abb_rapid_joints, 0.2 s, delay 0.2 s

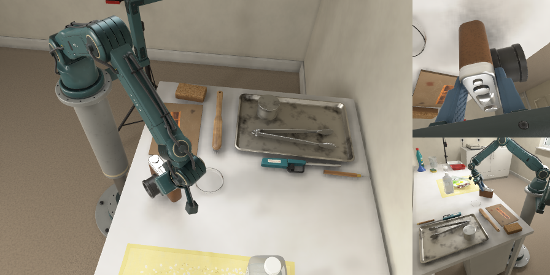R joints -3 55 82 -7 74 10, 434 42 102, -52 0 -85, 0 -100 0, 36. Camera 879 -166 883, -50 38 -78, 60 80 0
MoveAbsJ [-3.5,54.7,82.5,-7.3,74.2,9.9], vmax, fine, tool0;
g_MoveTo 35.8;

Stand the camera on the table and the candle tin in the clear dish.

MoveAbsJ [-3.7,55.8,82.1,-6.4,73.8,9.4], vmax, fine, tool0;
g_MoveTo 0.0;
